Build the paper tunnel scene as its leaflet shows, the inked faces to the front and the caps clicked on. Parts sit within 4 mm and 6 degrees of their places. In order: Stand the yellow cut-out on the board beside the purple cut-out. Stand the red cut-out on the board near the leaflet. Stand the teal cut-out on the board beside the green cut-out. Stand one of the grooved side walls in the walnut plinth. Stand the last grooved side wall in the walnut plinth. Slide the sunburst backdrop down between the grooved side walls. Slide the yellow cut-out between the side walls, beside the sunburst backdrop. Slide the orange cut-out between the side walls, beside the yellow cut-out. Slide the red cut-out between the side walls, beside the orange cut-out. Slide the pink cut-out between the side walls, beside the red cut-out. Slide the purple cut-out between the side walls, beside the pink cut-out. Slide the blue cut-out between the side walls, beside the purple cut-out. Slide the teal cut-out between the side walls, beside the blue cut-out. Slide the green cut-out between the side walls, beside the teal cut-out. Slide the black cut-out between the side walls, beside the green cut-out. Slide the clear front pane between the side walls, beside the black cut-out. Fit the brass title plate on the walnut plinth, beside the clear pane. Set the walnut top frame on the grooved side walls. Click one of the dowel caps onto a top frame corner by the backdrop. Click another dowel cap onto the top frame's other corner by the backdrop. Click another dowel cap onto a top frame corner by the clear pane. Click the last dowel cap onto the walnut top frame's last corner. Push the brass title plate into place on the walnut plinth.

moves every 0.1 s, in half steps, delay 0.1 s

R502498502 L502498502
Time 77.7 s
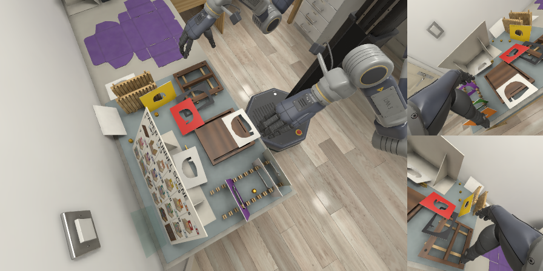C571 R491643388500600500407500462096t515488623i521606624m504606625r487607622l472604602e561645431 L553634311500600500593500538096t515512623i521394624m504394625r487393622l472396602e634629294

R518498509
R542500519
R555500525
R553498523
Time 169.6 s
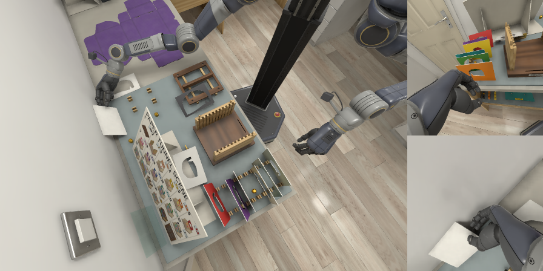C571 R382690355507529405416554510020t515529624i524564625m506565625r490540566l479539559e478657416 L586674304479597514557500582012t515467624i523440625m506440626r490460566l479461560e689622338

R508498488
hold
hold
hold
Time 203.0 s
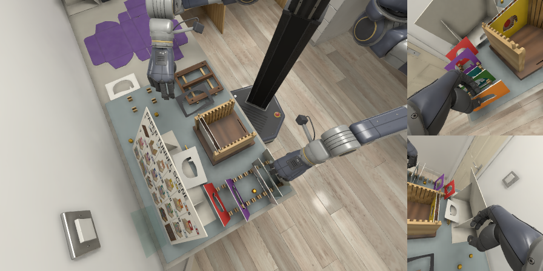C571 R468636339497599485493485401021t515528624i523565626m506565625r490540566l479539560e464631437 L564674283512599506588487545007t515465624i523442625m506443625r490460566l479461560e656602307

L502500502t500496500i500504500m500504500
Lt500496500i500504500m500503500
Lt500497499i500501500m500502499
Lt501487495i499505498m500506497r500500498l500500498
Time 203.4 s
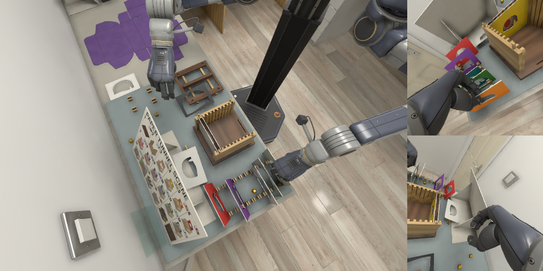C571 R468636339497599485493485401021t515528624i523565626m506565625r490540566l479539560e464631437 L564674283512599506588487545000t515462625i524447625m506447625r490460566l479461560e656602307

Lt502479490i498509495m499510494r500500497
Lt503477489i497510495m499511493r500500497l501500497
Lt502477490i497511495m499512494r500500497
Lr500500497l501500497
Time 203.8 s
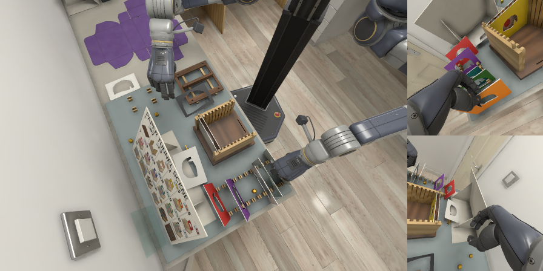C571 R468636339497599485493485401021t515528624i523565626m506565625r490540566l479539560e464631437 L564674283512599506588487545000t516459623i524447625m506448625r490460563l479461557e656602307

Lt502478490r500500497
Lr500500497l500500498
L502488500m496512493r500499497l500500498e496492499
L500472502e498482500
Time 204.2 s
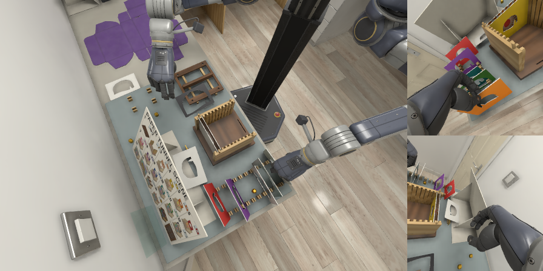C571 R468636339497599485493485401021t515528624i523565626m506565625r490540566l479539560e464631437 L564674283512599506588487545000t516459623i523447625m509448625r491460560l479461554e656602307

L501452504l500499498e498472502
L499434508t503478490m501511494r499499499e503466506
L494422525e505462507
L485420555498500502500e501470506
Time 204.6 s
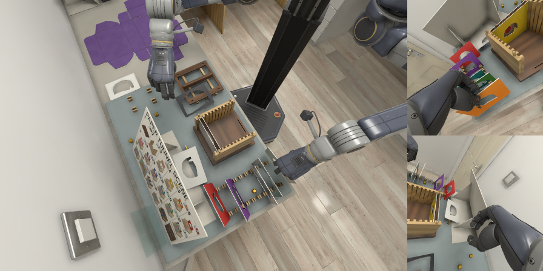C571 R468636339497599485493485401021t515528624i523565626m506565625r490540566l479539560e464631437 L564664283512599506588487545000t515459623i523447625m503449625r490459557l479460552e657597308

L480424579499500504500r500499499l500499499e500490502
L475426588499500504500e493506495
L467426587497500505500e473512486
L456428585497500505500e456490483
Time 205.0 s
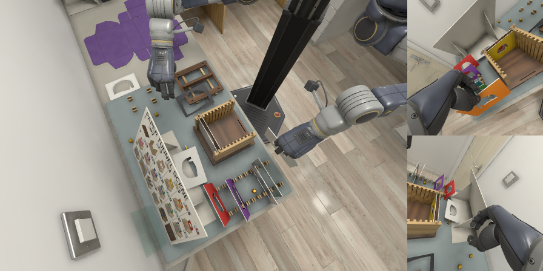C571 R468636339497599485493485401021t515528624i523565626m506565625r490540566l479539560e464631437 L559648298509600505589490545000t515459623i523447625m504449625r490458556l478459551e657593309

L443432581497500507500e435486479
L430438573497500507500e417488476
L417448557497500507500e401482481
L401460540497500507500e395470490
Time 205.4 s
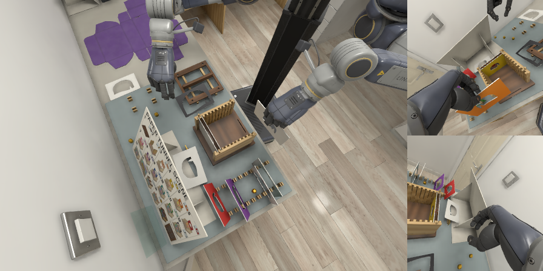C571 R468636339497599485493485401021t515528624i523565626m506565625r490540566l479539560e464631437 L547633315504600502589496546000t515459623i523447625m504449625r490458556l478459551e644591305

L392476519497500509500e394482497
L388492500497500509500e399496502
L392506485497500509500e409510504
L400514475495500507500e420518506
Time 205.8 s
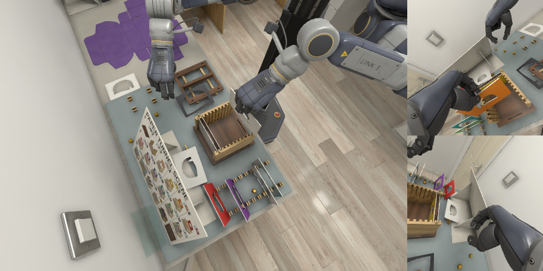C571 R468636339497599485493485401021t515528624i523565626m506565625r490540566l479539560e464631437 L527627320500600500589500546000t515459623i523447625m504449625r490458556l478459551e621587304

L422522475497500507500t502478491r500499499e436520507
L454532482
L482528489
L497514496498500502500
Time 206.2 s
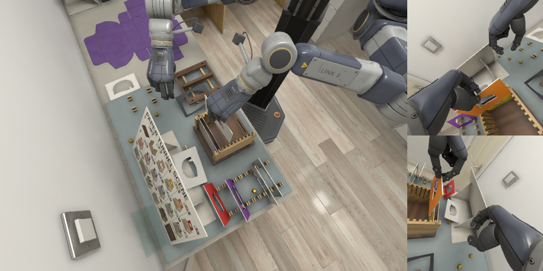C571 R468636339497599485493485401021t515528624i523565626m506565625r490540566l479539560e464631437 L506632316496600499589504546000t515459624i523447625m504448625r490457556l478459551e607590305

hold
hold
hold
hold
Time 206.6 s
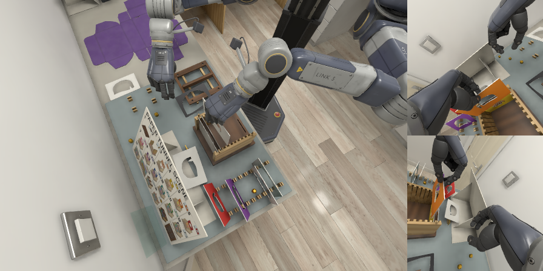C571 R468636339497599485493485401021t515528624i523565626m506565625r490540566l479539560e464631437 L505634315495600498589505546000t515459624i523447625m504448625r490457556l478459551e607592305

L504500499
L506500499
Lt501478490i497512495m501512493
hold
hold
